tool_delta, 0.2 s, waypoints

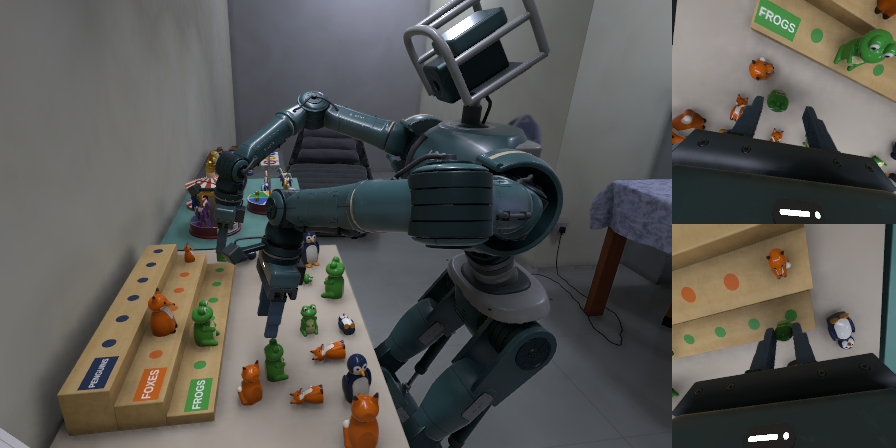R -279 463 963, -20 98 -3, -14 1 99, 24. L -109 438 618, -19 98 -6, -33 0 94, 56. Base. Camera 558, 1 38 93, 100 -3 0

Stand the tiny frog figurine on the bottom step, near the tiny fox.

R508512508500500498491 L488494515501499499500 B500500500
